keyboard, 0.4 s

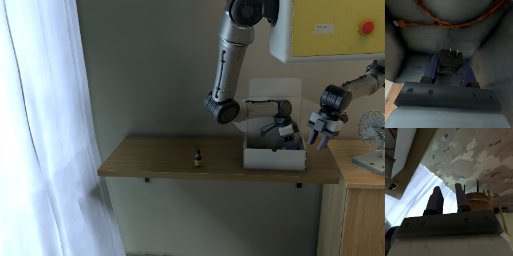R 411 505 1194, -29 96 7, 67 25 -70, 28. L 393 621 1452, 30 95 -6, 17 0 99, 42. Base. Camera 683, -1 34 94, 100 4 0

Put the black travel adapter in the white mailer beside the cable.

L> a6 f25 w1 x10
